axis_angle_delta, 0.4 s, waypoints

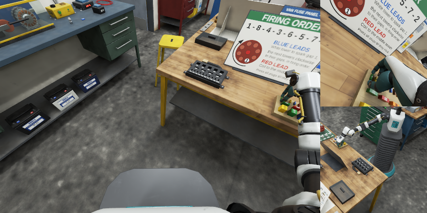R 509 -648 37, 0 0 -100, 81 -59 0, 12, tips 15 28 125, 16 66 125, 6 44 74, -10 40 66, -21 39 60. Base. Camera 101 -7 531, 59 0 -81, -1 -100 0

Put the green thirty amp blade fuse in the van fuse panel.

position: 0.0 0.0 0.0; gripper: 0.0; thumb: 0.0 0.6 -0.1; index: 0.0 -0.4 -0.1; middle: 0.0 0.0 0.0; ring: 0.0 0.0 0.0; little: 0.1 0.0 0.0
base: 0.0 0.0 0.0
